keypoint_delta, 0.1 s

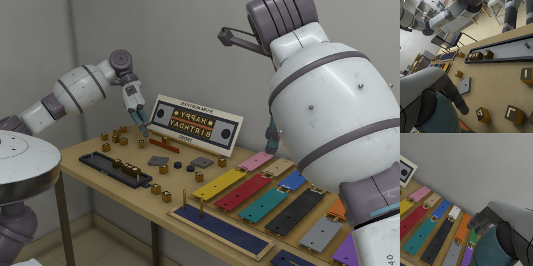R 176 275 670, 0 100 0, 64 0 77, 119, tips 21 -14 152, 30 130 154, 6 130 155. L -194 503 1247, 32 95 4, -29 6 95, 18, tips 22 -31 154, 23 -85 155, 9 -54 93. Base. Camera 562, 0 38 92, 100 -1 0

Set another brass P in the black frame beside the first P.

R500500500 L496502500508498501508498501t500500500i500500500m500500500 B500500500
